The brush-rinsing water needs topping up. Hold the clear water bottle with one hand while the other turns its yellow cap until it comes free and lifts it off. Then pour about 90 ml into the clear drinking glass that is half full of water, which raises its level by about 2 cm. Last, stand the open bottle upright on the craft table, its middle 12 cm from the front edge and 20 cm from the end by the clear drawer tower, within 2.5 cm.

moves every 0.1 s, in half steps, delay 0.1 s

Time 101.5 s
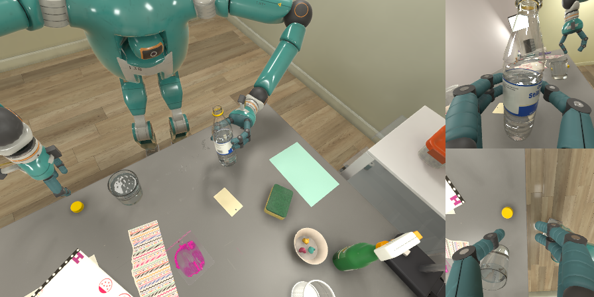C555 R406644315500600500441500581050t500466646i512533647m488534647e345579357 L517640357452497412415526545053t500539645i512469646m488469646e570591459

L558510572518494529500
L555514567515494524500
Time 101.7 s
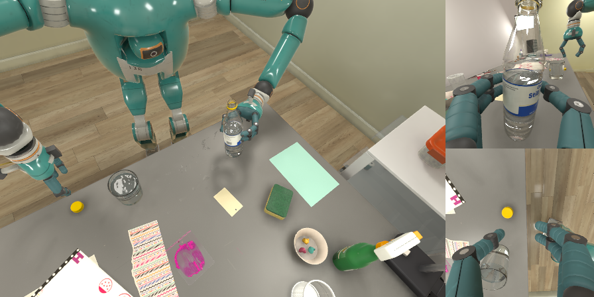C555 R406645315500600500441500581050t500466646i512533647m488534647e345579357 L524641365455498411411513545053t500539645i512469646m488468646e570587466

L550518560512496517500
L541524549506498509500
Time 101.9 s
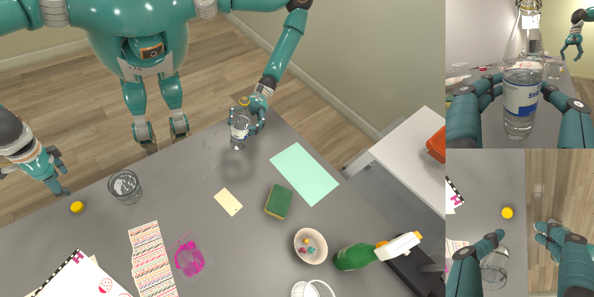C555 R406645315500600500441500581050t500466646i512533647m488534647e345579356 L530643372457499410410504543053t500539645i512469646m488468646e570585471

L531528536
L518524519500500500500
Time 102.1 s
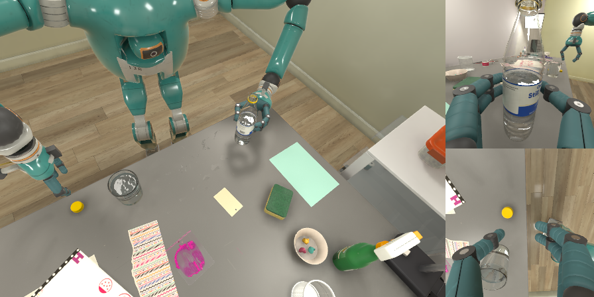C555 R406644315500600500441500581050t500466646i512533647m488534647e345579356 L534646377457499410410501543053t500539645i512469646m488468646e570585472

L507518508
L502512501
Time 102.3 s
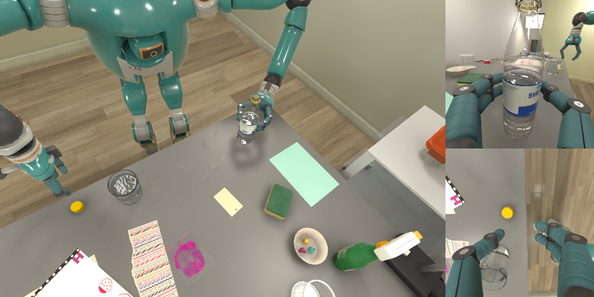C555 R406645315500600500441500581050t500466646i512533647m488534647e345579357 L536648379457499410410500543053t500538645i512469646m488468646e570586472

L500508500
hold
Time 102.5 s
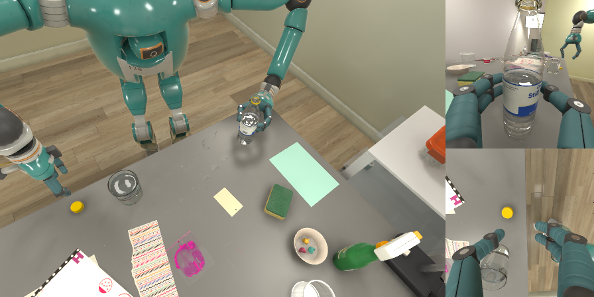C555 R406645315500600500441500581050t500466646i512533647m488534647e345579357 L536650379457499410410501543053t500538645i512469646m488468646e570587471

hold
hold
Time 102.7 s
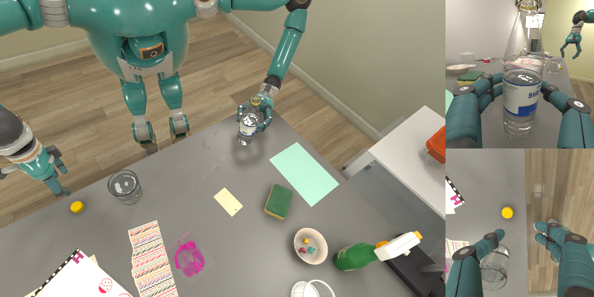C555 R406644315500600500441500581050t500466646i512533647m488534647e345579357 L536650379457499410410501543053t500538645i512469646m488468646e570587471

L500502500
Lt500493500i500502500m500502500
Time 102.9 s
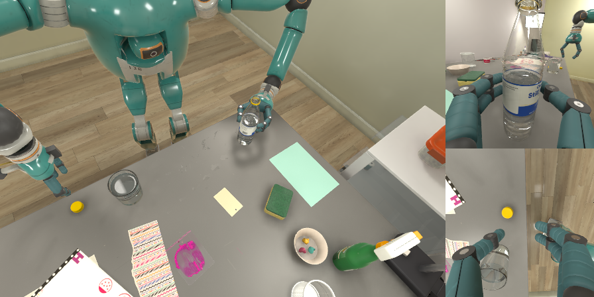C555 R406645315500600500441500581050t500466646i512533647m488534647e345579357 L536650379457499410410501543053t500538645i512469646m488468646e570587471

Lt500507501i500487501m500487501
Lt500517501i500478501m500478501
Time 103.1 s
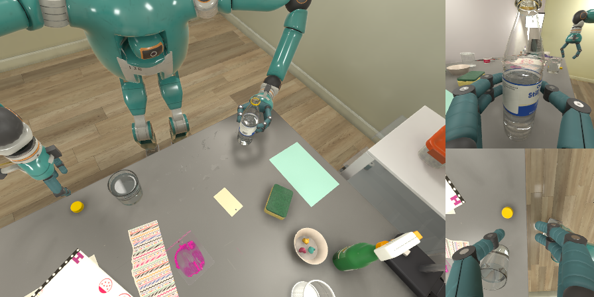C555 R406645315500600500441500581050t500466646i512533647m488534647e345579357 L536650379457499410410501543054t500538645i512467646m488467646e570587471

Lt500519500i500477500m500478500
Lt500513499i500486499m500486499
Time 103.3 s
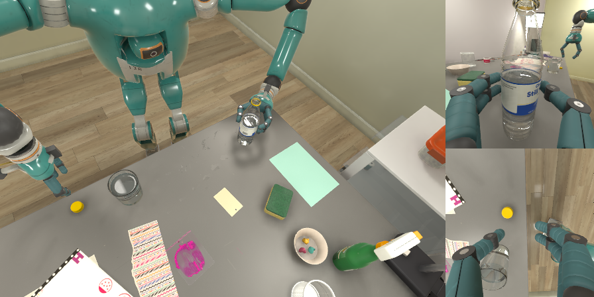C555 R406645315500600500441500581050t500466646i512533647m488534647e345579357 L536650379457499410410501543077t500548646i512454648m488454648e570587471

Lt500505499
hold
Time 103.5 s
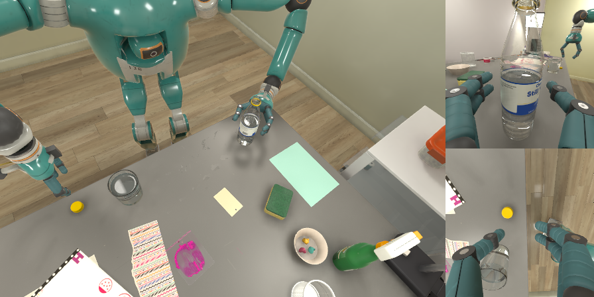C555 R406645315500600500441500581050t500466646i512533647m488534647e345579357 L536650379457499410410501543094t500556646i512445647m488445647e570587471

hold
hold
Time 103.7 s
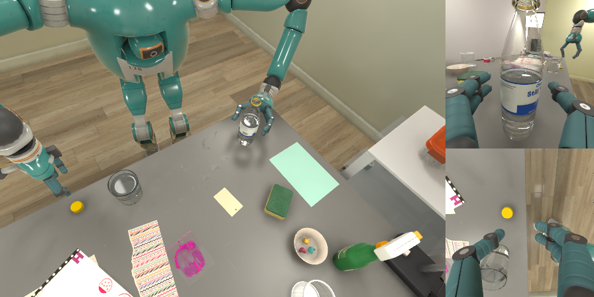C555 R406645315500600500441500581050t500466646i512533647m488534647e345579357 L536650379457499410410501543095t500556645i512445646m488444647e570587471

hold
hold
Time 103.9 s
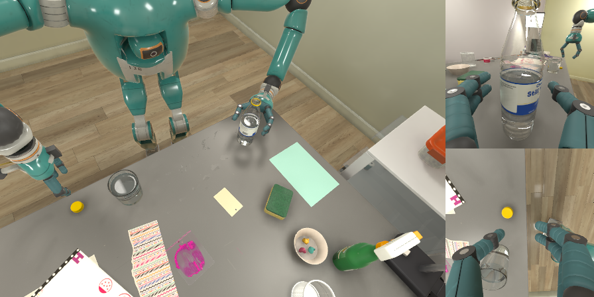C555 R406645315500600500441500581050t500466646i512533647m488534647e345579357 L536650379457499410410501543095t500556645i512444646m488444646e570587471

hold
hold
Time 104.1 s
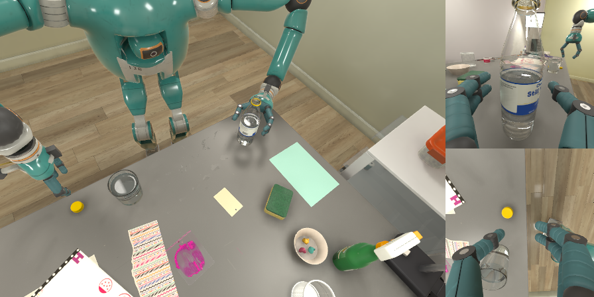C555 R406645315500600500441500581050t500466646i512533647m488534647e345579357 L536650379457499410410501543095t500556645i512444646m488444646e570587471

hold
hold
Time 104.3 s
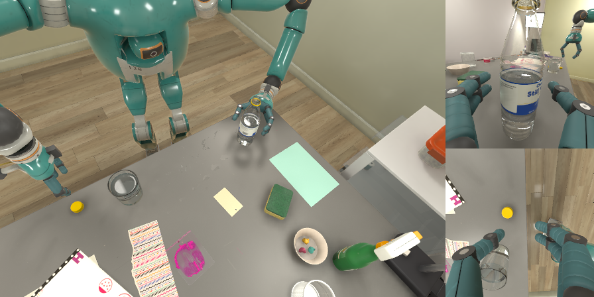C555 R406645315500600500441500581050t500466646i512533647m488534647e345579357 L536650379457499410410501543095t500556645i512444646m488444646e570587471

L500500503
L504500508
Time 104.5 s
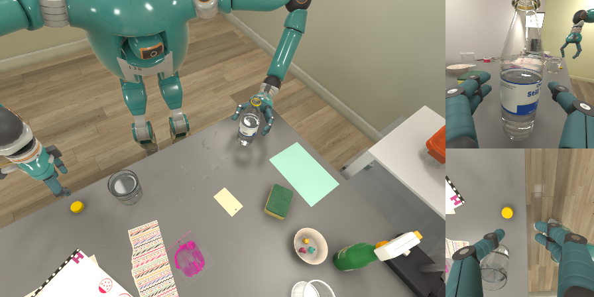C555 R406645315500600500441500581050t500466646i512533647m488534647e345579357 L536650379457499410410501543095t500556645i512444646m488444646e570587471

L508500516
L514498531
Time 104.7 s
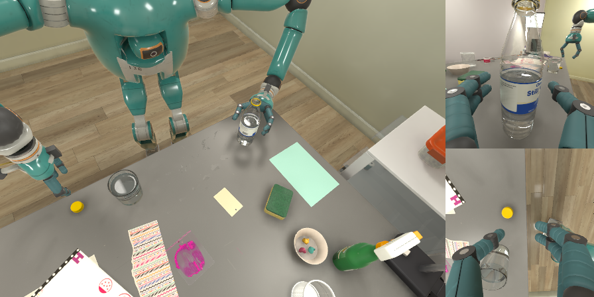C555 R406645315500600500441500581050t500466646i512533647m488534647e345579357 L536650380457499410410501543095t500556645i512444646m488444646e570587472

L519496545
L526492558
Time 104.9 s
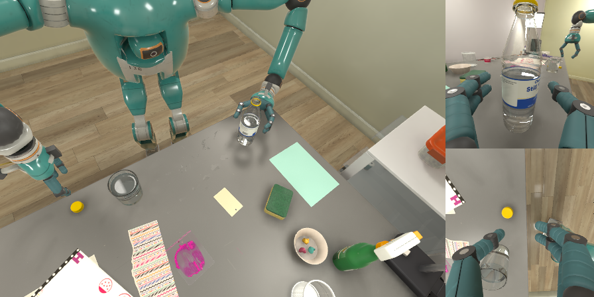C555 R406645315500600500441500581050t500466646i512533647m488534647e345579357 L538650384457500410410501543095t500556645i512444646m488444646e570585475

L530486563
L528484559
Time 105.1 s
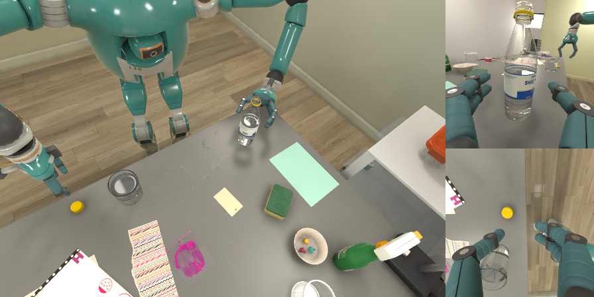C555 R406645315500600500441500581050t500466646i512533647m488534647e345579356 L541649391457500410410501543095t500556645i512444646m488444646e569581479

L524484548
L516486532
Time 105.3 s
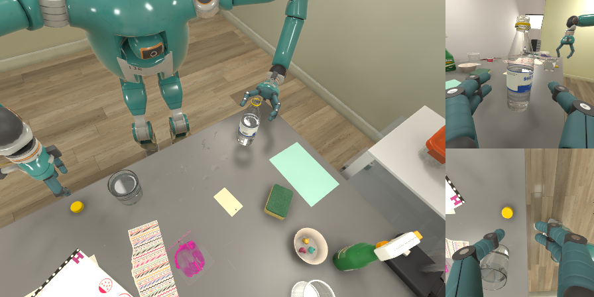C555 R406644315500600500441500581050t500466646i512533647m488534647e345579357 L544647397457500410410500543095t500556645i512444646m488444646e568578482

L508490519
L504496508
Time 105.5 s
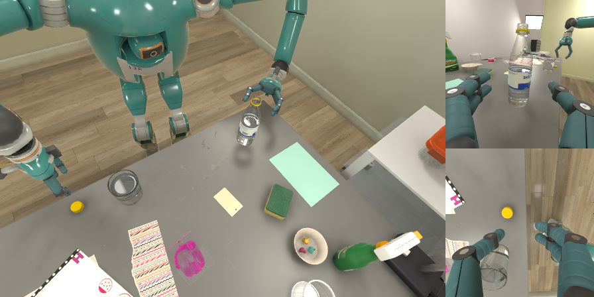C555 R406644315500600500441500581050t500466646i512533647m488534647e345579356 L545645400457500410410500543095t500556645i512444646m488444646e568577483

hold
L500500500
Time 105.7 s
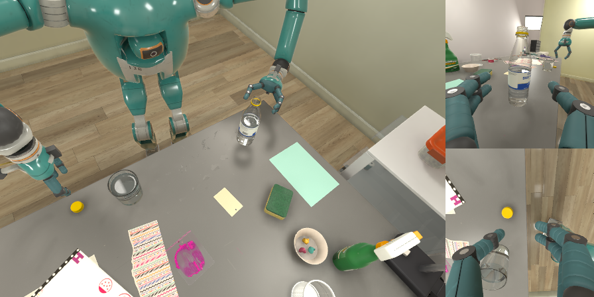C555 R406644315500600500441500581050t500466646i512533647m488534647e345579357 L546645401457500410410501543095t500556645i512444646m488444646e567577483

hold
L500500500
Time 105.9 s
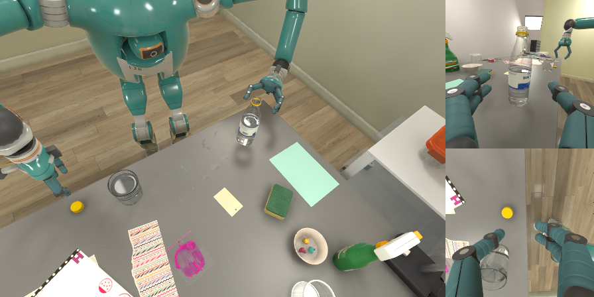C555 R406645315500600500441500581050t500466646i512533647m488534647e345579357 L546645401457499410410500543095t500556645i512444646m488444646e567577484

hold
hold
